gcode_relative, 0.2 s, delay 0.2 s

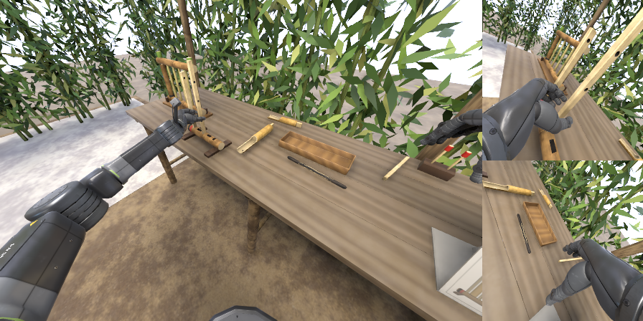R 452 -425 255, 0 0 -100, 100 0 0, 96, tips 15 -12 123, 21 106 124, 4 106 125, -13 107 122, -28 104 102. L 825 238 144, 73 -60 -34, -66 -75 -9, 35, tips 15 -22 125, 21 -71 125, 4 -72 125, -13 -72 121, -28 -74 110. Base. Camera 166 4 487, 73 5 -68, 6 -100 -1

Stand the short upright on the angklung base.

T2 G91 G1 X-6.3 Y3.9 Z3.7 A0.0 B0.0 C0.0 S34.9
